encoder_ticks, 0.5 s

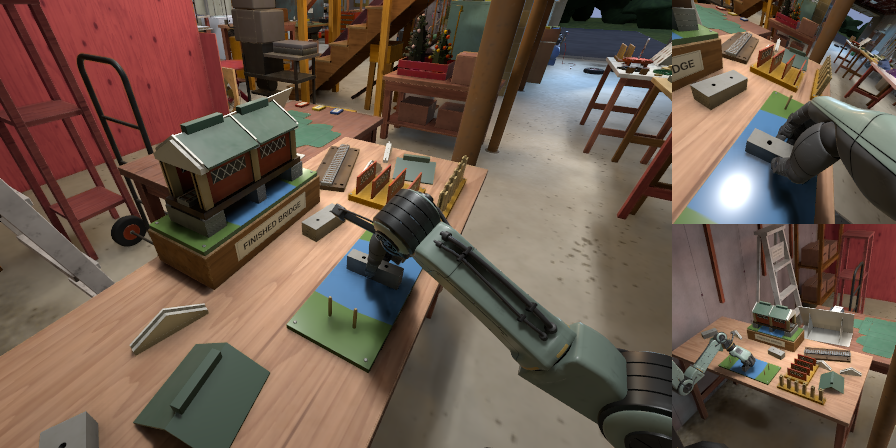R joints 23 7 110 -36 -96 80, 495 -298 45, 25 -8 -96, -30 -95 0, 22, tips 20 35 148, 31 76 150, 8 76 149, -14 51 67. Torso joints 648. Base. Camera 476 200 508, 17 -79 -59, -97 -22 2
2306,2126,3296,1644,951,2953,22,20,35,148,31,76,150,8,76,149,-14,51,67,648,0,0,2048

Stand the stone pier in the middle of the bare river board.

2305,2126,3296,1642,951,2953,36,20,27,149,31,85,150,8,85,150,-14,50,71,648,0,0,2048
